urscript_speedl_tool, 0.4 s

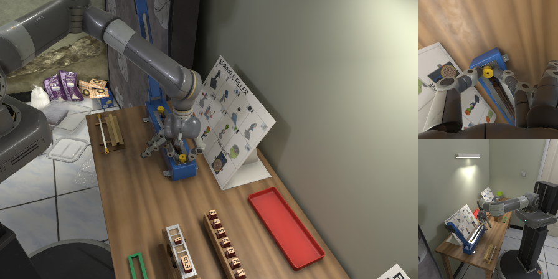R -44 774 771, 0 100 0, -99 0 14, 19, tips 0 -23 175, 30 121 161, 0 19 177, -30 118 163. Base. Camera 868, 4 67 74, 100 -6 0

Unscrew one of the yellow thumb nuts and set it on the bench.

speedl(in_tool([0.002, -0.002, -0.001, 0.00, 0.00, -0.37]), a=5)
rq_move(251)
set_thumb([0.000, 0.017, -0.011])
set_index([0.000, -0.023, 0.018])
set_middle([0.000, -0.020, -0.015])
set_ring([0.000, -0.022, 0.017])
set_base([0.000, 0.000, 0.000])
